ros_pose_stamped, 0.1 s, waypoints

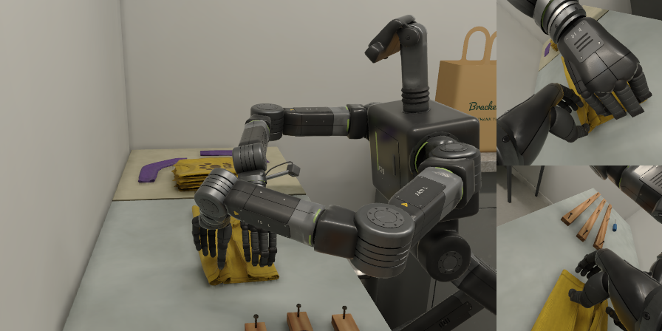R 447 168 50, 0 1 -100, -7 100 1, 36, tips 15 21 124, 21 72 125, 4 72 125, -13 73 122, -28 75 109. L 548 178 59, 0 -2 -100, -7 100 -2, 36, tips 15 -21 124, 21 -72 126, 4 -73 125, -13 -73 122, -28 -75 109. Base. Camera 607 1147 587, -12 -94 -31, -99 12 1
right_pose: {position: {x: 0.4468, y: 0.1675, z: 0.0504}, orientation: {x: 0.034, y: -0.999, z: -0.007, w: 0.001}}
right_gripper: {position: 0.0358}
right_thumb: {thumb_x: 0.0154, thumb_y: 0.0212, thumb_z: 0.1242}
right_index: {index_x: 0.0210, index_y: 0.0718, index_z: 0.1248}
right_middle: {middle_x: 0.0041, middle_y: 0.0721, middle_z: 0.1250}
right_ring: {ring_x: -0.0126, ring_y: 0.0728, ring_z: 0.1217}
right_little: {little_x: -0.0275, little_y: 0.0748, little_z: 0.1091}
left_pose: {position: {x: 0.5483, y: 0.1778, z: 0.0585}, orientation: {x: 0.035, y: -0.999, z: 0.008, w: 0.001}}
left_gripper: {position: 0.0364}
left_thumb: {thumb_x: 0.0148, thumb_y: -0.0210, thumb_z: 0.1243}
left_index: {index_x: 0.0212, index_y: -0.0718, index_z: 0.1255}
left_middle: {middle_x: 0.0039, middle_y: -0.0728, middle_z: 0.1253}
left_ring: {ring_x: -0.0128, ring_y: -0.0734, ring_z: 0.1217}
left_little: {little_x: -0.0278, little_y: -0.0752, little_z: 0.1093}
base: {forward: 0.0000, left: 0.0000, turn_left: 0.000}

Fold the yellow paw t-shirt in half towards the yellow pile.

right_pose: {position: {x: 0.4468, y: 0.1673, z: 0.0481}, orientation: {x: 0.026, y: -1.000, z: -0.008, w: 0.001}}
right_gripper: {position: 0.0359}
right_thumb: {thumb_x: 0.0152, thumb_y: 0.0205, thumb_z: 0.1236}
right_middle: {middle_x: 0.0041, middle_y: 0.0730, middle_z: 0.1251}
right_ring: {ring_x: -0.0127, ring_y: 0.0735, ring_z: 0.1217}
right_little: {little_x: -0.0274, little_y: 0.0755, little_z: 0.1091}
left_pose: {position: {x: 0.5480, y: 0.1771, z: 0.0553}, orientation: {x: 0.041, y: -0.999, z: 0.009, w: -0.001}}
left_gripper: {position: 0.0363}
left_thumb: {thumb_x: 0.0148, thumb_y: -0.0202, thumb_z: 0.1243}
left_index: {index_x: 0.0212, index_y: -0.0726, index_z: 0.1256}
left_ring: {ring_x: -0.0128, ring_y: -0.0743, ring_z: 0.1217}
left_little: {little_x: -0.0278, little_y: -0.0750, little_z: 0.1093}
base: {forward: -0.0004, left: 0.0000, turn_left: 0.000}
